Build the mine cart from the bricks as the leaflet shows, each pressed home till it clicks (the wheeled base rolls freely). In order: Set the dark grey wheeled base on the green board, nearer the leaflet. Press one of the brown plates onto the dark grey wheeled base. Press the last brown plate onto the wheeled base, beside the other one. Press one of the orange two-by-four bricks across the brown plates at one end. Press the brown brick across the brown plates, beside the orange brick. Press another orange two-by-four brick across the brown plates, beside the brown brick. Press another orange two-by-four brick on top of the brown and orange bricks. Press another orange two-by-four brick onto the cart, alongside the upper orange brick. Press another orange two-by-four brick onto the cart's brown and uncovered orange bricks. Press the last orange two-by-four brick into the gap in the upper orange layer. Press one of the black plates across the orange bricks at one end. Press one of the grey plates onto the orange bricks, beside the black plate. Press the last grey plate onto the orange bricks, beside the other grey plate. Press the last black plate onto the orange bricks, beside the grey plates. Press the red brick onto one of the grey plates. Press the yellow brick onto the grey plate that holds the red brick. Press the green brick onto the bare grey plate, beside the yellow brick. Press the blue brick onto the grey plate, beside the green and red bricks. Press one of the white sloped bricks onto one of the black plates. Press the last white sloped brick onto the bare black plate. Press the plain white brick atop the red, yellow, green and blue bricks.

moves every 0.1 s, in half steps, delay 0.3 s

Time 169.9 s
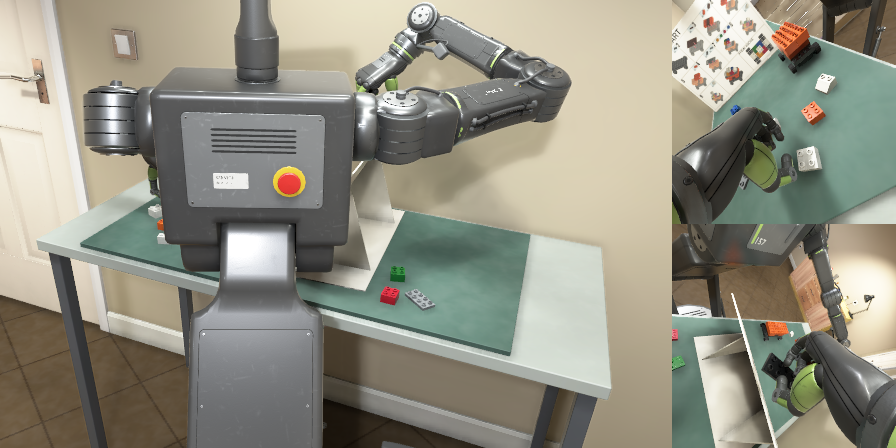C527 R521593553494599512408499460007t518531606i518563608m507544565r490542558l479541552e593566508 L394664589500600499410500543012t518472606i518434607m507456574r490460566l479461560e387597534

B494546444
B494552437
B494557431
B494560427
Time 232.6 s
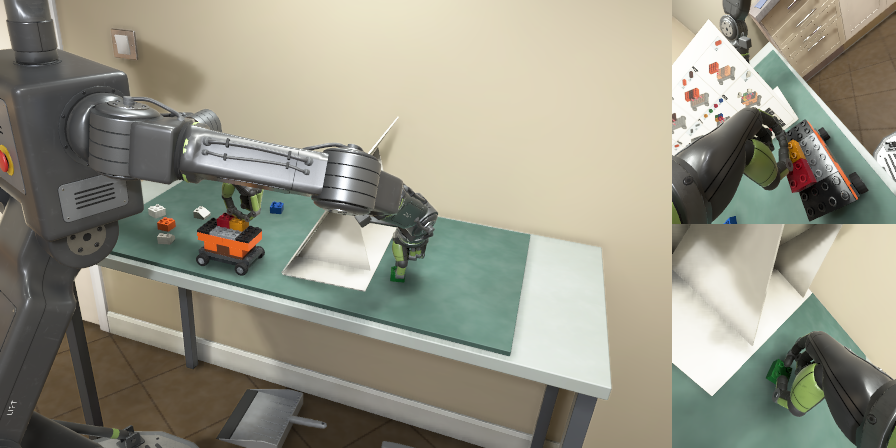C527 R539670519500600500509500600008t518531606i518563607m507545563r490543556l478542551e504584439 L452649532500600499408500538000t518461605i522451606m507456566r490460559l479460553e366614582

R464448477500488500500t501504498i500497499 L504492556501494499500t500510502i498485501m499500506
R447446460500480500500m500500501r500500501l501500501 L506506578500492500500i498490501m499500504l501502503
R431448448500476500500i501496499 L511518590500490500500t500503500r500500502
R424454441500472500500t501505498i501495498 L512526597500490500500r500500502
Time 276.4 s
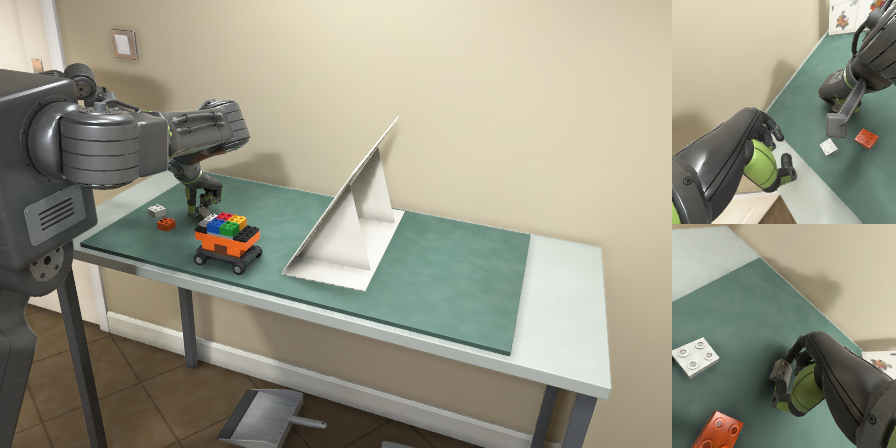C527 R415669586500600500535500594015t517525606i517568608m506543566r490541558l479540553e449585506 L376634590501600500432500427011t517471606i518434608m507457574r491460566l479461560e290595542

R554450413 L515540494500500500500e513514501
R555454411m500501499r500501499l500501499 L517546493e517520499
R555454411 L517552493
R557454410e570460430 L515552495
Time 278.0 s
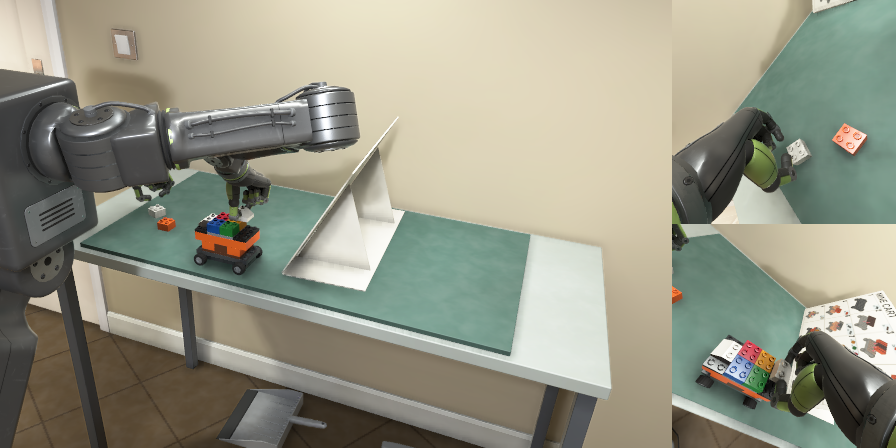C527 R454644527500600501536500593016t517525606i517568608m506545563r490542556l478542551e497567454 L386664588500600500431500427011t517471606i518434608m507457575r491460566l479461560e299607540

hold
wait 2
R498498501 L496498500
hold
R497498499
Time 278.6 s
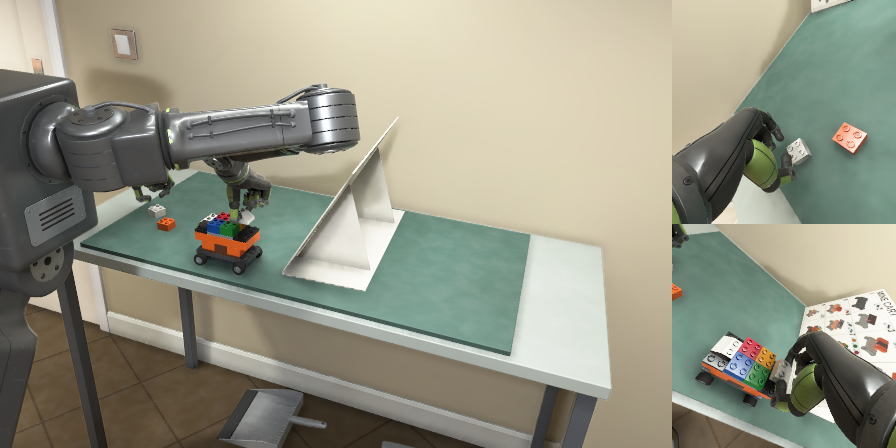C527 R453644527500600500536500593016t517525606i517568608m506545563r490542556l478542551e497567454 L386664588500600500431500428011t517471606i518434608m507457575r491460566l479461560e299607540

hold
hold
hold
hold
hold
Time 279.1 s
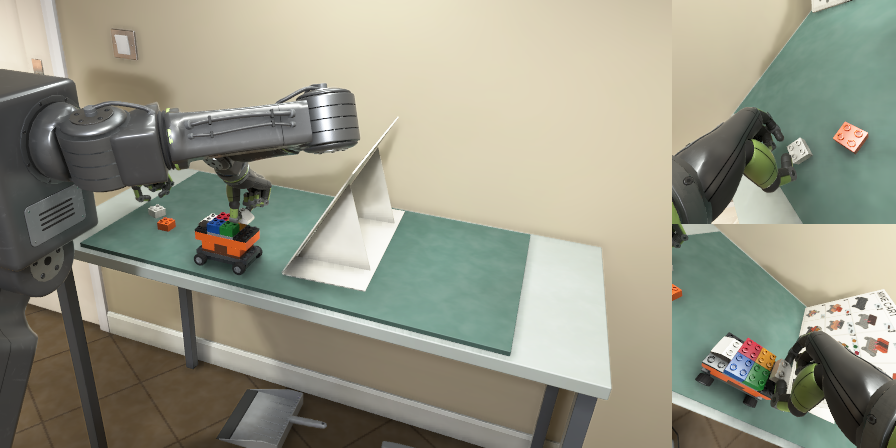C527 R453644527500600500536500593016t517525606i517568608m506545563r490542556l478542551e497567454 L385664588500600500431500428011t517471606i518434608m507457575r491460566l479461560e298607540

R501504497 L501506493500496500500
R505510496 L505514487500494500500
R505516496 L505520487500494500500
R502520499 L501520491
R498518501 L498516496
R496512500 L499510498
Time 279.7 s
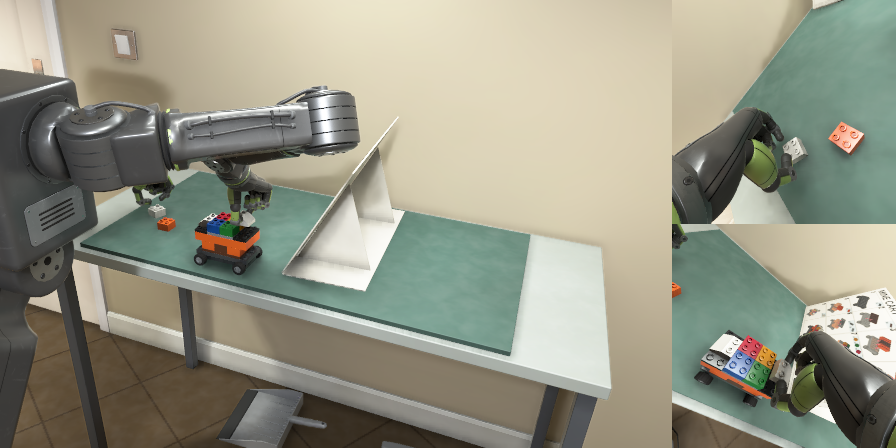C527 R454646527500600500536500593016t517525606i517568608m506545563r490542556l478542551e497568454 L386667586500600500433500426011t517471606i518434608m507457575r491460566l479461560e299609539

R496508500 L499504498
R497506499
R499504498
R499504498
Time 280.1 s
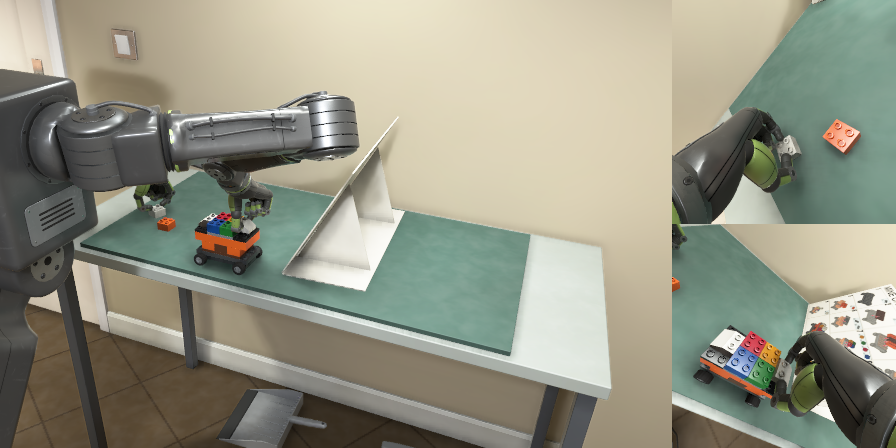C527 R454650527500600500536500593016t517525606i517568608m506545563r490542556l478542551e497570455 L387670586500600500433500425011t517471606i518434608m507457575r491460566l479461560e300610538

hold
hold
R499502498
hold
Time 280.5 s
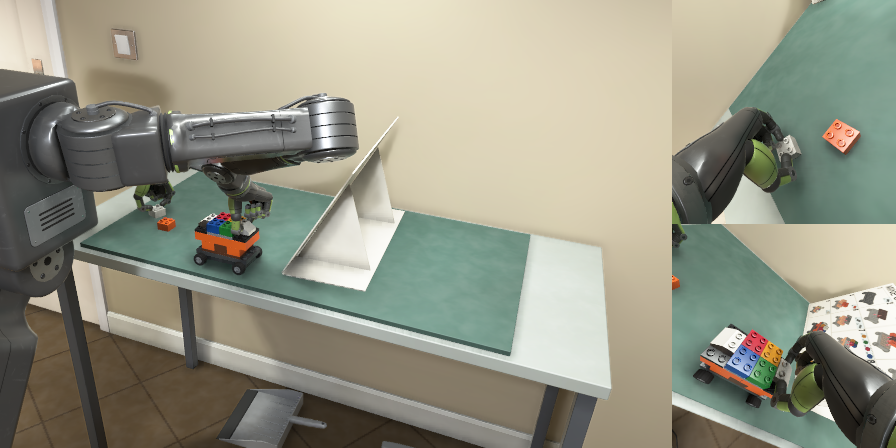C527 R454651527500600501536500593016t517526606i517568608m506545563r490542556l478542551e497571455 L386670586500600500434500425011t517471606i518434608m507457575r491460566l479461560e300611538

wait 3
L497500499
hold
Li499500501
Rt501507498i502492496
hold
Rt500505499i501494497 Lt500495500i500505500
Rt500502500i500498500 Lt500498499i500502499m500500499r500500499
Rt499499500i499501501 Lt501495498i501504498m500500497r500500497l500500498
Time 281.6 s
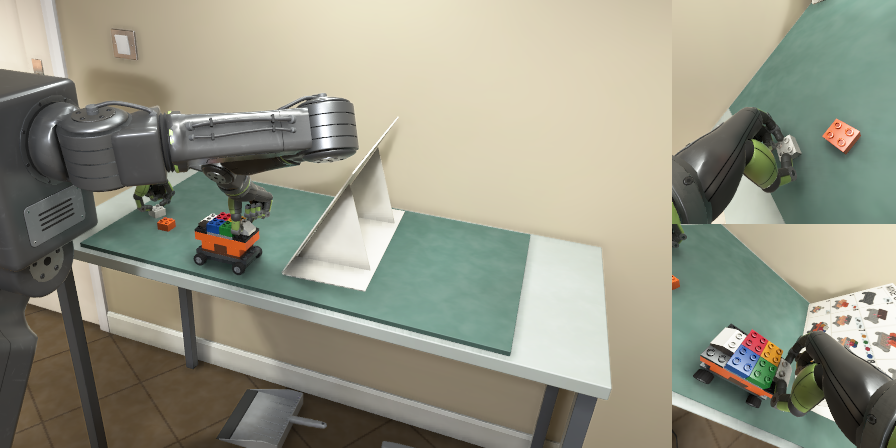C527 R454651527500600501536500593016t517525606i517568608m506545563r490542556l478542551e497571455 L386670586500600500434500425011t518471606i517435608m507457574r491460566l479461560e300611538

Rt499496500i499503500 Lt501493497i501506497
R499500498t499494500i499505500 Lm500500497r500500497l501500497
Rt499494500i499507500m500499505r500500503l500498504 Lt500494498m500500497r500500497
Rt500497500i500504500m500498507r500499504l500499503 L500500500m500500497l501499497
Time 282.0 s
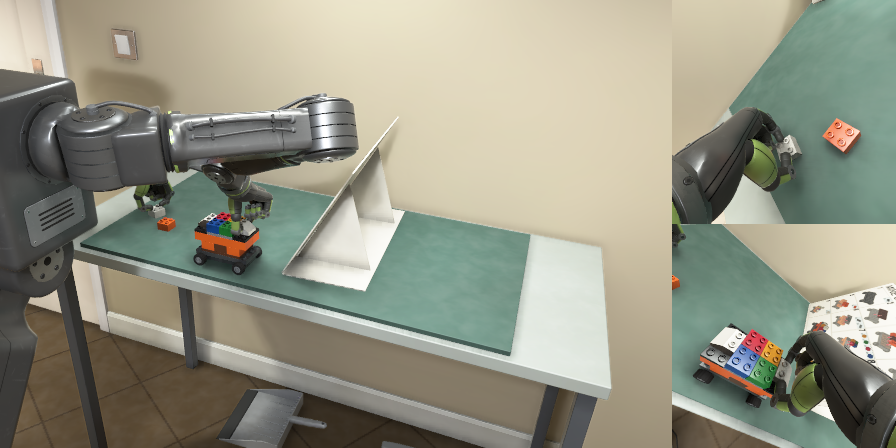C527 R454651527500600501536500593017t517525606i517569608m506545563r490542556l478542551e497571455 L386670586500600500434500425007t518469606i518437607m507457573r491460565l479461558e300611538

Ri500502500m500499508r500498507l501498506 Lt500493497i501507497m500500497r499500497
Rm500500506r500500504l500500503 Lm500500497r499500497l500500498
Rm500500505r500500504l500500503 Li501507497m500500497l500500498
R497496499r500500502l500500502 Lm500500497r500499497l500500498
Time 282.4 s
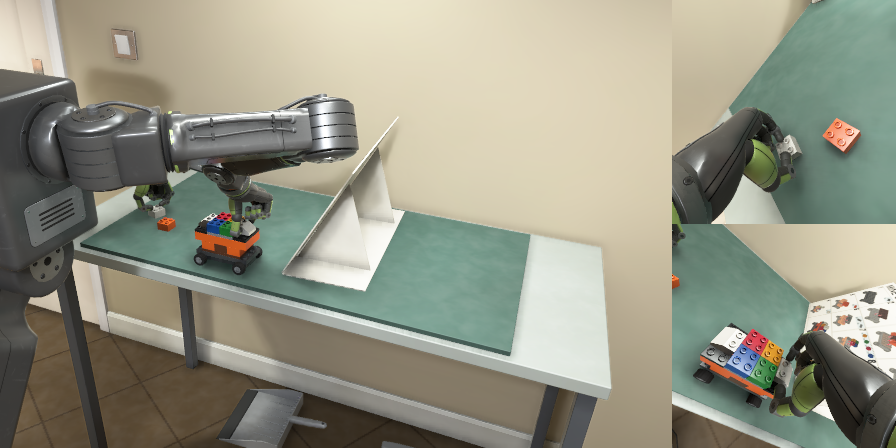C527 R454651527500600500536500593025t516519606i516575608m506543568r490542559l478541554e497571455 L386670586500600500434500425007t518469606i518437607m507457569r491460561l479460555e300611538

R497488499r500500502
R497480499r500500502 Lm500499498l500499498
R499480498r500499502l500500501
R499484498 Lm500499498r500499499
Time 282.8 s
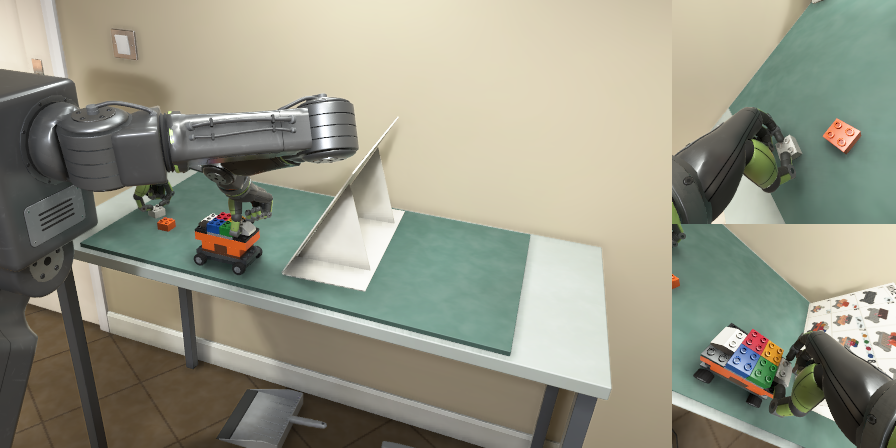C527 R454651527500600500536500593025t517519606i517575608m506543574r490541564l478540557e497571456 L386670586500600500434500425007t518469606i518437607m507457566r490460559l479460553e300611538

R499490498
Rl501499501
Lr499499499l500499499
hold
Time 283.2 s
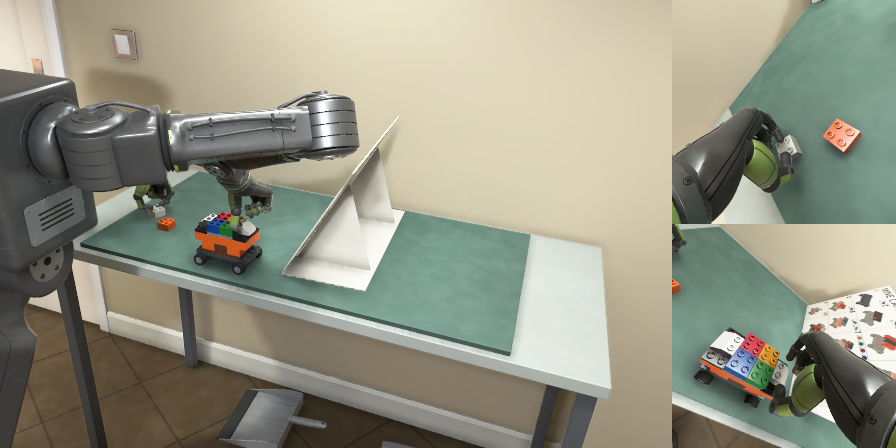C527 R454648527500600501536500593025t517519606i517575608m506543574r490540566l478540559e497569454 L386670586500600500434500425008t518469606i518437607m507456564r490459557l478459551e300611538

Rt500505500i500495500
R498496501
R497496503i500495500
Ri500495500
R498498501i500495500
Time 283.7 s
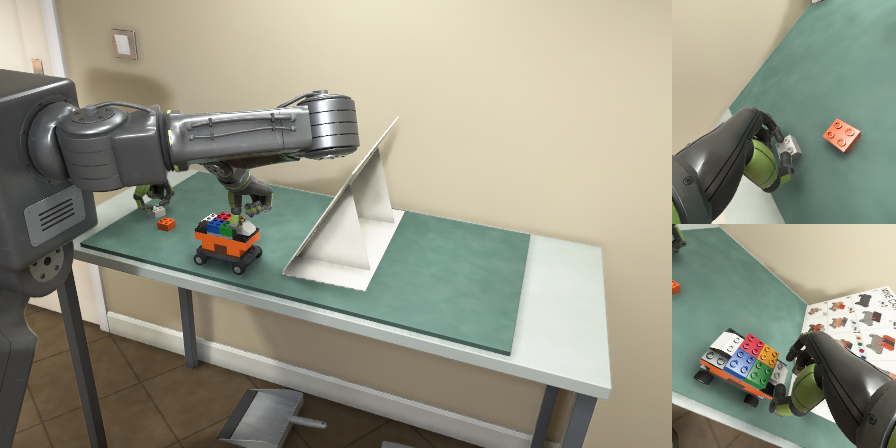C527 R454647527500600500536500593022t517521606i517572608m506543574r490540566l479539560e497569454 L386670586500600500434500425008t518469606i518437607m507455563r490458556l478458551e300611538

Rt501502500i501495500
Rt501503500i501495500
Rt501504500i501495500
Rt500504500i500495500
